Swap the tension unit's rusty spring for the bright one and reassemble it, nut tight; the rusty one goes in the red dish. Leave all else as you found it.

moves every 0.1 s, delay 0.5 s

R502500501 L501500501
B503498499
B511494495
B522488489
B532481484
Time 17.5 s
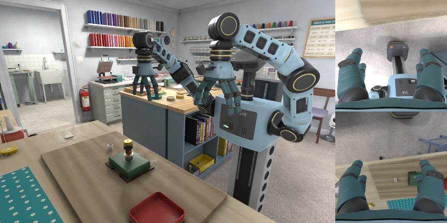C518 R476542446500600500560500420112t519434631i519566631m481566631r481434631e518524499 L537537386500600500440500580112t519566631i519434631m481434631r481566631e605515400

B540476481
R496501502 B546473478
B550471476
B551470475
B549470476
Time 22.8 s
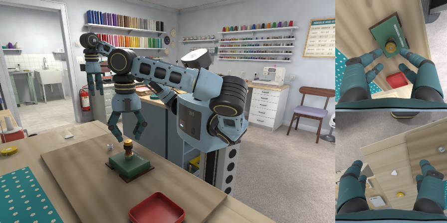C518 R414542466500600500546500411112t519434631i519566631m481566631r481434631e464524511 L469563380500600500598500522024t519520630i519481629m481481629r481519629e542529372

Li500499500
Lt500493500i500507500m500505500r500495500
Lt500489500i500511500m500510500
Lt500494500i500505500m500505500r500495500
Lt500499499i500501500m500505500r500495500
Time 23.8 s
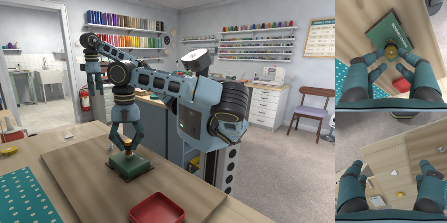C518 R414542466500600500546500411112t519434631i519566631m481566631r481434631e464524511 L469567379500600500599500515023t519519632i519480632m481484631r481517631e543531371

L502499501500489500500t500472486i500539475m500524483r500476483
L504499502500477500500t500474487i500538477m500522485r500478485
L505499502500469500500t501475488i500537478m500521486r500479486e504494503
L505499503500468500500i500536479m500520486r500479487e505493504
L503499504500477500500t501476489i500535480m500520487
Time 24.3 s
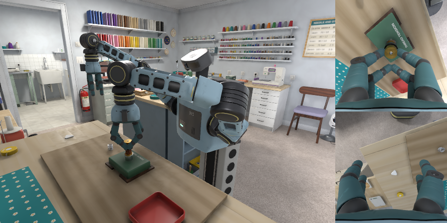C518 R414542466500600500546500411112t519434631i519566631m481566631r481434631e464524511 L469567379500600500599500515018t518517631i519482632m481496627r481506627e543531371

L501499505500487500500r500480487
hold
hold
Lt501476489i500534481m500519488r500481488
L500499502500498500500
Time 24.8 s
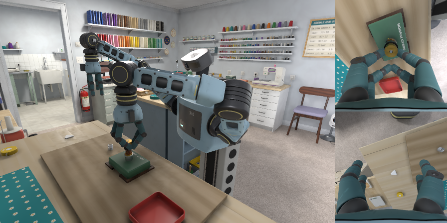C518 R415542465500600500546500411112t519434631i519566631m481566631r481434631e464524511 L471567379500600500587500550018t518517631i519482631m481496627r481506627e545529371

L501499503500490500500i499534481
L502499504500481500500i499534481
L503499505500474500500t501477489i499534481
L503499505500473500500
L502499504500480500500
hold
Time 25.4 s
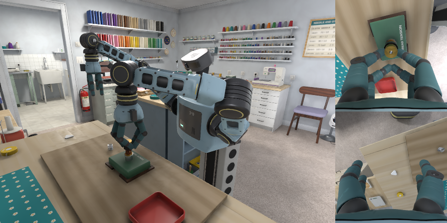C518 R414542466500600500546500411112t519434631i519566631m481566631r481434631e464524511 L471567380500600500584500555018t518517631i519482631m481496627r481506627e545528371

hold
hold
Li499534480m500519487
Lt501482493i499527487m500515491r500485491
Lt500494498i500510497m500505497r500495497
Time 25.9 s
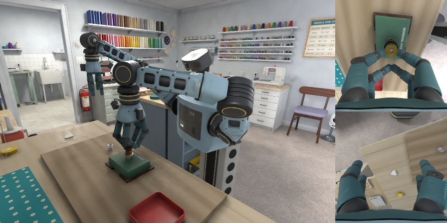C518 R415542465500600500546500411112t519434631i519566631m481566631r481434631e464524511 L472567380500600500563500578017t518516631i519483631m481496627r481506627e546527372

Lt500501500i500499500m500499500r500501500
Lt500503500i500497500m500497500r500503500
Lt501504499i500495499m500495500r500504500
Lt501506499i500494499m500488502r500511502
Lt501506500m500487503r500512503
Lt501502501i500498500m500488503r500511503
L501499501500502501500m500492502r500507502
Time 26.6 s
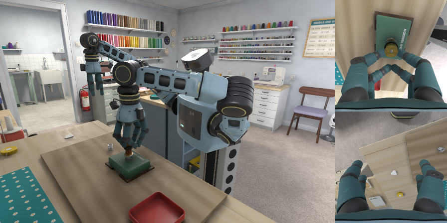C518 R414542466500600500546500411112t519434631i519566631m481566631r481434631e464524511 L472567381500600500561500579023t517520631i519480631m481493627r481509627e546527372

L499500499500514501500r500504501e497500501
L498500498500526500500t500499500m500497501
L498500498500524500500
hold
Lr500501500
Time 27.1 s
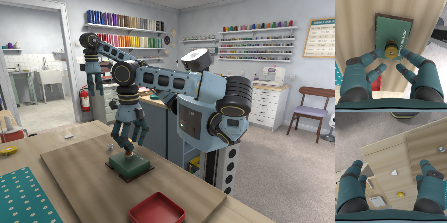C518 R414542466500600500546500411112t519434631i519566631m481566631r481434631e464524511 L471567381500600500563500578032t519524631i519476631m481479630r481521630e546527372

hold
hold
L501499501t500489500i500511500m500510500r500490500
Lt500492498i500512497m500512497r500489497
Lt500496500i500503500m500504500r500497500
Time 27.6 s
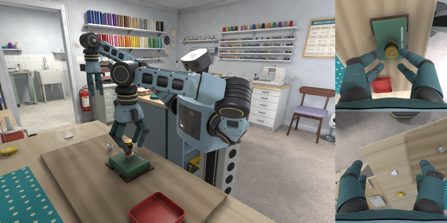C518 R414542466500600500546500411112t519434631i519566631m481566631r481434631e464524511 L471567380500600500579500561032t519524631i519476631m481477631r481523631e545528372

Lt500500499i500499500m500504500r500497501
hold
Lr500497501
Lt500489496i500516494m500514494r500487494
Lt500477490i500533483m500530482r500470482
Lt500467482i500545468m500540468r500460468
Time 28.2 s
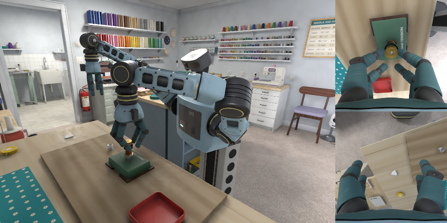C518 R414542466500600500546500411112t519434631i519566631m481566631r481434631e464524511 L471567380500600500579500561023t519520631i519480631m481485631r481516631e545528372

Lt500468482m500532473r500467473
L502499501500495500500i500544468m500532473
L503499502500486500500m500532474
L503498503500477500500i500543469m500531474r500468474
L504498504500472500500
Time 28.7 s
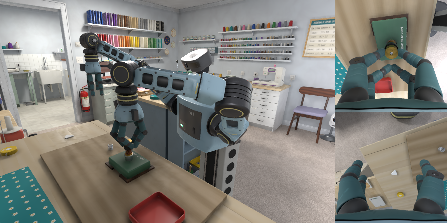C518 R414542466500600500546500411112t519434631i519566631m481566631r481434631e464524511 L471568380500600500579500561018t519517630i519483630m481496627r481506627e545528372

L503499504500476500500
L502499503500485500500
hold
Lt500470483i500543470m500531475r500469475
hold
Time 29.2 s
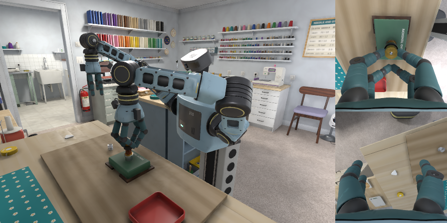C518 R414542466500600500546500411112t519434631i519566631m481566631r481434631e464524511 L471567381500600500564500577018t518517630i519483630m481496627r481505627e546527372

hold
L502499504500476500500t500474487i500537477m500525482r500474482e502493506
L504499508500452500500t500480492i500530485m500518489r500481489e502493506
L503498511500434500500t500484494i500525489m500513493r500486493e501493506
L501499512500429500500t500486495i500521491m500510495r500490495e498497503
L498499512500427500500t500489496i500518493m500507496r500493496e495498504
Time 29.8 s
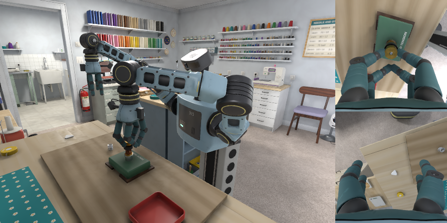C518 R414542466500600500546500411112t519434631i519566631m481566631r481434631e464524511 L472567382500600500554500584018t518517630i519483630m481496627r481505627e547527372

L496499511500427500500t500490497i499515495m500504498r500495498e493498505
L494499510500427500500t501492498i499513496m500503499r500497499e491499505
L493499508500428500500i499512496m500502499r500498499e490497507
L491499506500428500500t500493498i499511496m500501499r500499499e489499506
L490499504500428500500t500494498i499509497m500499500r500501500e488498507
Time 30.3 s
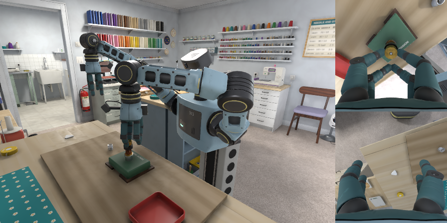C518 R414542466500600500546500411112t519434631i519566631m481566631r481434631e464524511 L472567386500600500469500595019t518517630i519482631m481495627r481507628e547524375

L490499501500428500500t500495499i499508498m500498501r500502501e488501505
L490499499499428500500t500496499i499507498m500498501e488500507
L491499497499427500500i499508498e489502504
L492499495499427500500i499507498e490502504
L493499492500428500500i499506498m500498501r500502500e491503501
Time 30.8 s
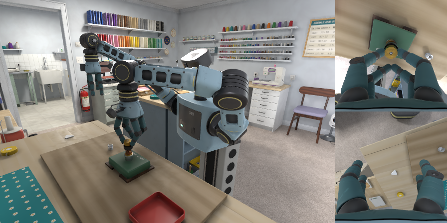C518 R414542466500600500546500411112t519434631i519566631m481566631r481434631e464524511 L468567389500600500401500517021t518518631i519481631m481494628r481508628e543523377

L495499491500428500500t500496499i499506498e493504500
L498499490500428500500i499506499e496502500
L500500490500428500500i499506498e498502499
L503499490499427500500t500495499i499507498m500501500r500499500e500502498
L505499490499427500500i499507497e502504495
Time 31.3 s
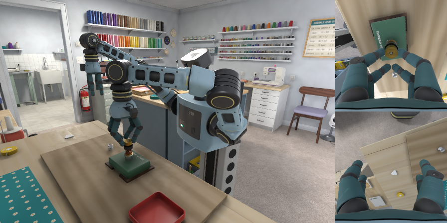C518 R414542466500600500546500411112t519434631i519566631m481566631r481434631e464524511 L464567387500600500432500427021t518519631i519481631m481492629r481509629e539524379

L507499491500427500500i499507498
L508499493500432500500i499506498m500499500
L507499496500452500500t500496499i499505499r500502501
Lt500497499i499504499m500497501r500503501
L502500500500492500500i499503499m500497501r500504501
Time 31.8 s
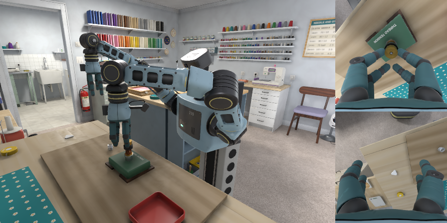C518 R414542466500600500546500411112t519434631i519566631m481566631r481434631e464524511 L463567383500600500533500406021t518519631i519481631m481491629r481511629e539524378

Lt501498499i499503499m500497501
Li499503499
Lt500498499i499504499m500500499r500499500
L500499501500501500500t500499500i500501500m500501500r500499500
L500499502500507500500t499501500i500499500m500499500r500501500
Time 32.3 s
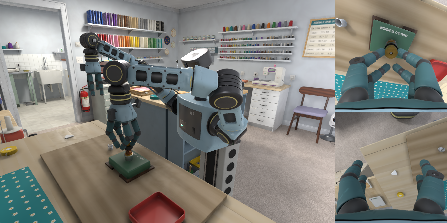C518 R414542466500600500546500411112t519434631i519566631m481566631r481434631e464524511 L466567380500600500588500453022t518519631i519481631m481490630r481512630e542523378

L497499504500527500500t500503500i500497500m500497500r500503500
L495500507500550500500t500505500i500494500m500495500r500506500
L494500509500566500500i500496500
L495500511500572501500t500502500i500499500m500493501r500505501
L497499512500574501500m500493501r500505501e493508496
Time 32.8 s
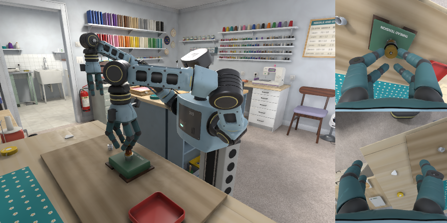C518 R414542466500600500546500411112t519434631i519566631m481566631r481434631e464524511 L466567380500600500588500453023t519519631i519480631m481489630r481513630e541523378

L500499512500574500500t500499500
L503499512500574500500
L505500511500574500500m500498500r500502500
L507500510500574500500
L509500509500574500500e502509492
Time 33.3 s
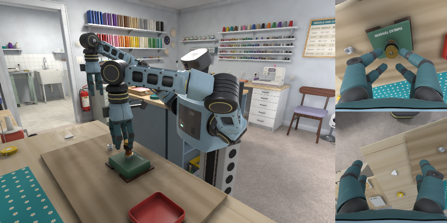C518 R414542466500600500546500411112t519434631i519566631m481566631r481434631e464524511 L463567383500600500527500404032t518524631i519476631m481482630r481519630e538527376

L511499507500574500500e503508491
L512499505500574500500e504509490
L513499501500574500500e504511489
L513500499500573500500e504512489
L512500496501573500500e504512490
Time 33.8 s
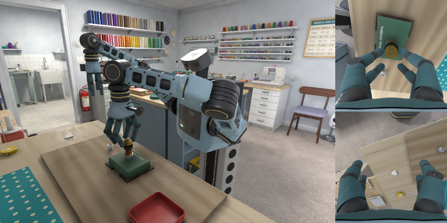C518 R414542466500600500546500411112t519434631i519566631m481566631r481434631e464524511 L465567388500600500418500443030t518523631i519477631m481477631r481523631e538531373

L511500494500574500500e503512490
L509499492500574500500e502510492
L507499491500574500500e504505495
L504500490500574500500e502504497
L502500489500574500500e500501499
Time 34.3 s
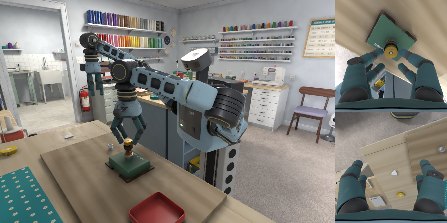C518 R414542466500600500546500411112t519434631i519566631m481566631r481434631e464524511 L469567389500600500408500538030t518523631i519477631m481477631r481523631e540535368

L500500489500574500500e499502499
L497499490499574500500e496501501
L495500491499574500500e495499503
L493500493500570500500e493500503
L495499496500549500500
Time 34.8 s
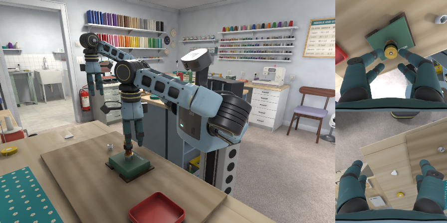C518 R414542466500600500546500411112t519434631i519566631m481566631r481434631e464524511 L472567384500600500494500600030t518523631i519477631m481477631r481523631e542538365

L498499499500526500500
hold
hold
hold
Lt500495500i500506500m500504500r500496500
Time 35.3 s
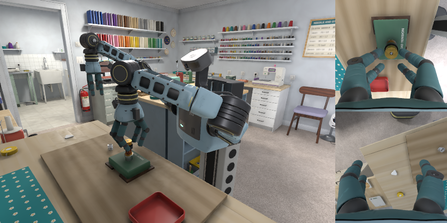C518 R414542466500600500546500411112t519434631i519566631m481566631r481434631e464524511 L470567380500600500588500547030t518523631i519477631m481477631r481523631e540538366

hold
Lt500495500i500506500
Lt500499499i500502499
Lt500496499i500506498m500504499r500496499
Lt500493497i500511496m500509497r500491497
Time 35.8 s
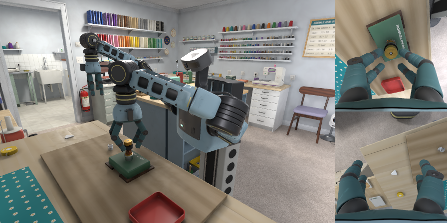C518 R414542466500600500546500411112t519434631i519566631m481566631r481434631e464524511 L470567380500600500592500540028t518522631i519477631m481478631r481522631e540538366

L501500501500496500500t500491497i500514495m500511496r500489496
L504499503500475500500
L507499506500451500500t500491497i500514495m500506498r500494498
L508499508500434500500e508492502
L507499510500428500500i500514495e507490504
L505499512500426500500e506488506
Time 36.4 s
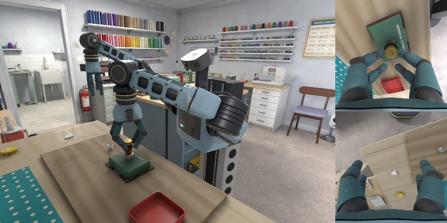C518 R414542466500600500546500411112t519434631i519566631m481566631r481434631e464524511 L470567380500600500591500541021t518518631i519481631m481488629r481513629e540538366

L502499513500425500500e503488507
L500499513500425500500e501488509
L497499512500425500500e498488510
L495499511500426500500e496487512
L493499510500426500500e495487513
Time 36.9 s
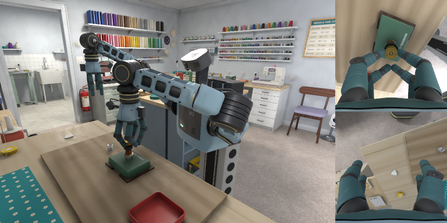C518 R414542466500600500546500411112t519434631i519566631m481566631r481434631e464524511 L472567383500600500514500599020t518518631i519482631m481493627r481508627e543535367

L491499508499426500500e494487514
L490499505499425500500e492488515
L489499503500425500500e492488515
L489499500500425500500e492489516
L490499498500426501500e492489516
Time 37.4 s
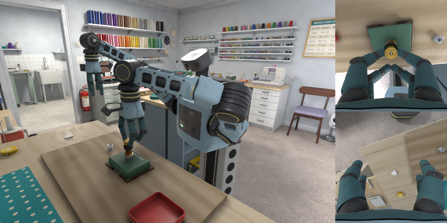C518 R414542466500600500546500411112t519434631i519566631m481566631r481434631e464524511 L471567388500600500424500565020t518518631i519482631m481493627r481508627e543529371

L491499495499426500500e492495511
L493499493499426500500e492498507
L494499491500426500500e492502502
L497499490500425500500e495502501
L499499490500425500500e497503498
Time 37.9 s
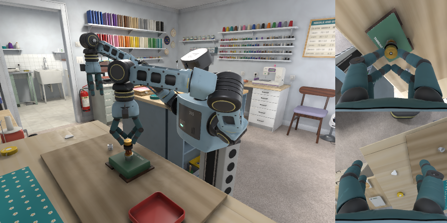C518 R414542466500600500546500411112t519434631i519566631m481566631r481434631e464524511 L466567388501600501409501459020t518518630i519482631m481493627r481508627e541524378

L502499490499425500500e499503497
L504499490499426500500e501502497
L507499491499426500500
L508499493500430500500
L507499496500450500500
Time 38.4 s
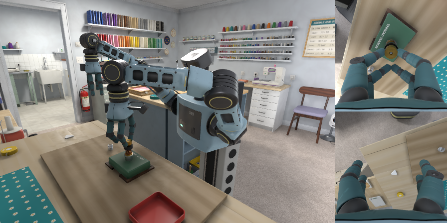C518 R414542466500600500546500411112t519434631i519566631m481566631r481434631e464524511 L463567384500600501498501400020t518518631i519482631m481493627r481508627e539524379

hold
hold
L500499501500498500500
hold
hold
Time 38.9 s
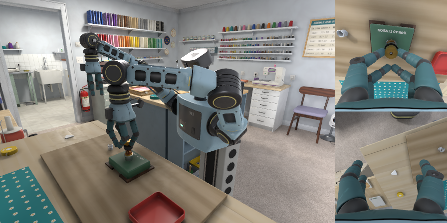C518 R414542466500600500546500411112t519434631i519566631m481566631r481434631e464524511 L465567380500600500585500447020t518518631i519482631m481493627r481508627e541523379

L500499501500502500500t500493498i500511497
L500499502500507500500t500498499i500504499m500501500r500499500
L497499504500527500500t500501500i500499500m500499500r500501500
L495499506500550500500t500503500i500497500m500497500r500503500
L494500509500566500500t500504500i500496500m500495500r500505500
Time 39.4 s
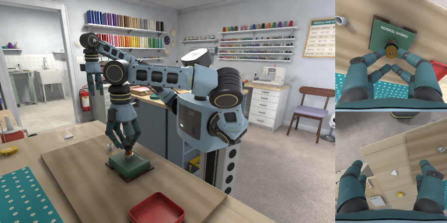C518 R414542466500600500546500411112t519434631i519566631m481566631r481434631e464524511 L466567380500600500589500454020t518518631i519482631m481493627r481508627e542522379

L495500511500572500500
L497500512500573500500t500501500m500493502r500506502e492509495
L500499513500574500500m500492503r500508503e494508495
L503499512500574500500m500491503r500509503e497508494
L506500512500574500500m500493502r500507502e498509493
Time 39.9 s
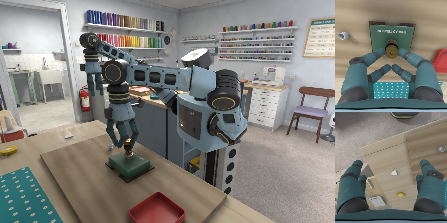C518 R414542466500600500546500411112t519434631i519566631m481566631r481434631e464524511 L464567382500600500547500412028t518522631i519479631m481490627r481511627e539525378

L508500510500574500500m500495501r500505501e500509492
L509500509500574500500m500497501r500503501e501510491
L511499506501574500500e502510490
L512499504500574500500e503511489
L513500501500574500500e504511489
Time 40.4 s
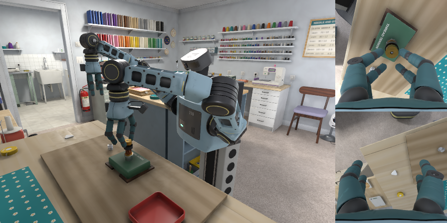C518 R414542466500600500546500411112t519434631i519566631m481566631r481434631e464524511 L464567387500600500442500419029t518523631i519477631m481480630r481520630e538529375

L513500499500574500500e504511489
L512500496500574500500e503512489
L510499495500574500500e502512490
L508499492500574500500e501512491
L507499491500574500500e502507494
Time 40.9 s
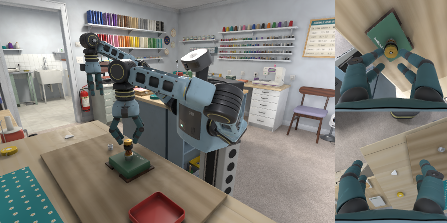C518 R414542466500600500546500411112t519434631i519566631m481566631r481434631e464524511 L468567389500600500400500506029t518523631i519477631m481477631r481522631e539533370

L505500490500574500500e502504496
L503500489500574500500e501503498
L500500489500574500500e499500500
L497499490500574500500e496502501
L494499491500574500500e494499503
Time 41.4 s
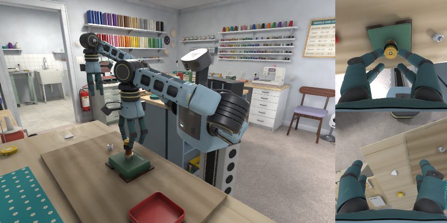C518 R414542466500600500546500411112t519434631i519566631m481566631r481434631e464524511 L472567386500600500462500592029t518523631i519477631m481477631r481523631e541538366

L493500493499570500500e492500503
L495500496499549500500e494499503
L498500499500526500500
hold
hold
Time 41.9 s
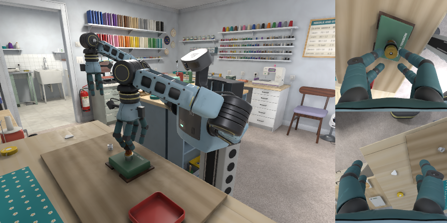C518 R414542466500600500546500411112t519434631i519566631m481566631r481434631e464524511 L471567381500600501566500575029t518523631i519477631m481477631r481523631e541538365

L501499501
Lt500496500i500505500m500505500r500495500
hold
Lt500496500i500505500
Lt500499500i500503499
